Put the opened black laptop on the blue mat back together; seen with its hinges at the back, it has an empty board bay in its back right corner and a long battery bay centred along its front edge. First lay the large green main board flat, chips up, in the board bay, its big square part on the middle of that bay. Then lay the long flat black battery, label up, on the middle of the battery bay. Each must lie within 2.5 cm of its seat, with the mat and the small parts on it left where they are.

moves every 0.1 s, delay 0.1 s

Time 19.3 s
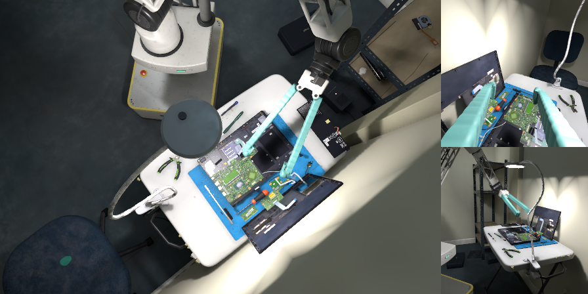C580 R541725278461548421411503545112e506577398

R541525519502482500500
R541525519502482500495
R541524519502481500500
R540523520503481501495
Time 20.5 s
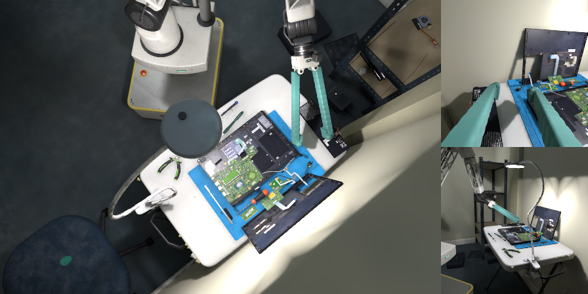C580 R592752305526553419405498468090e513579407

R530508522504483501500
R527507520504484501500
R520509516504487500500
R514511511503491500500
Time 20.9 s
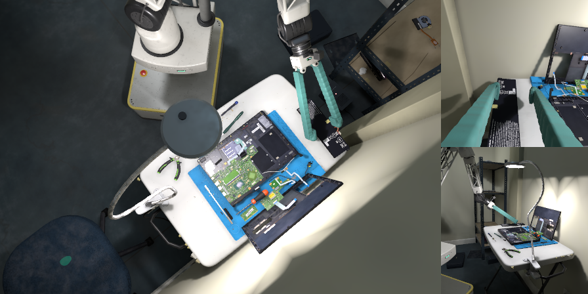C580 R604757314542557430415498448090e511578405

R508506505502495500500
hold
hold
hold
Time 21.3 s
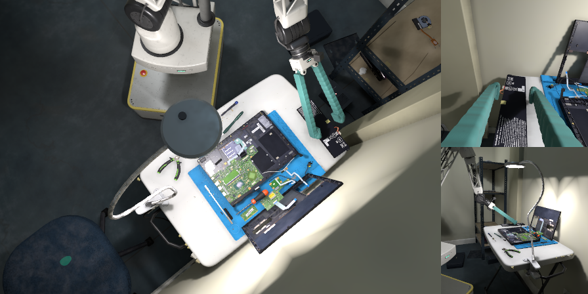C580 R607759317546559434418500443090e511578404

hold
hold
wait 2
R500499499
hold
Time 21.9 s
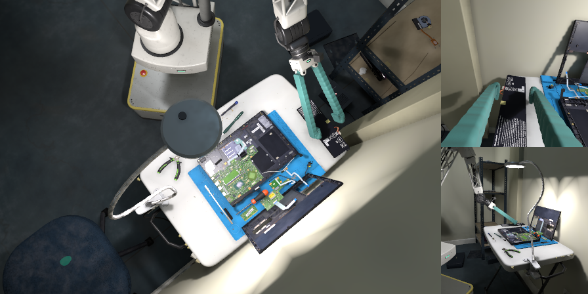C580 R606759316546559434418500443090e511578404

hold
hold
R498503500498500499500
R497506501497500498500
